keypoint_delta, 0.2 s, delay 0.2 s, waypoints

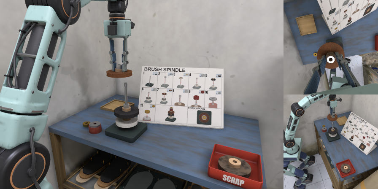R -96 140 810, 1 100 1, 91 0 -41, 37. Base. Camera 443, 0 31 95, 100 0 0

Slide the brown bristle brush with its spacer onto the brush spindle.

R529521474503500497495500501 B500501500
